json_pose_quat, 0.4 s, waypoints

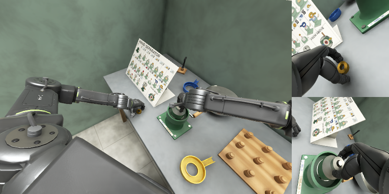R 497 42 932, 0 -2 -100, 93 37 0, 33, tips 12 16 104, 20 63 105, 5 62 105, -9 36 47, -18 35 42. L 462 269 774, 0 0 -100, -95 31 0, 46, tips 12 -10 105, 20 -68 105, 5 -69 105, -8 -34 55, -18 -33 50. Base. Head 28 50. Camera 122 38 1415, 56 30 -77, 47 -88 0
{"right": {"position": [0.497, 0.042, 0.932], "rotation": [0.007, 0.560, 0.829, -0.007], "gripper": 0.033, "thumb": [0.012, 0.016, 0.104], "index": [0.020, 0.063, 0.105], "middle": [0.005, 0.062, 0.105], "ring": [-0.009, 0.036, 0.047], "little": [-0.018, 0.035, 0.042]}, "left": {"position": [0.462, 0.269, 0.774], "rotation": [0.000, -0.586, 0.810, -0.001], "gripper": 0.046, "thumb": [0.012, -0.010, 0.105], "index": [0.020, -0.068, 0.105], "middle": [0.005, -0.069, 0.105], "ring": [-0.008, -0.034, 0.055], "little": [-0.018, -0.033, 0.050]}, "base": [0.000, 0.000, 0.000], "head": [0.486, 0.880]}

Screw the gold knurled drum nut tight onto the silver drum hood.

{"right": {"position": [0.498, 0.041, 0.927], "rotation": [0.009, 0.560, 0.829, -0.005], "gripper": 0.018, "thumb": [0.013, 0.024, 0.103], "index": [0.020, 0.060, 0.105], "middle": [0.005, 0.058, 0.104]}, "left": {"position": [0.462, 0.268, 0.774], "rotation": [0.000, -0.589, 0.808, -0.002], "gripper": 0.040, "thumb": [0.012, -0.015, 0.105], "index": [0.020, -0.062, 0.105], "middle": [0.005, -0.063, 0.105], "little": [-0.017, -0.033, 0.050]}}
